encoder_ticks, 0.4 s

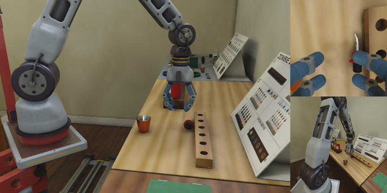R joints 24 22 117 -2 42 27, 736 -200 82, -1 -2 -100, 64 -77 1, 38, tips 18 -27 147, 18 27 147, -18 27 146, -18 -27 146. Torso joints 328. Base. Camera 148 -830 400, 54 78 -31, 82 -57 -1
2326,2295,3375,2030,2525,2357,38,18,-27,147,18,27,147,-18,27,146,-18,-27,146,328,0,0,2048

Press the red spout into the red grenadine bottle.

2338,2299,3367,2034,2527,2644,55,18,-35,147,18,36,147,-18,35,146,-18,-35,146,328,0,0,2048
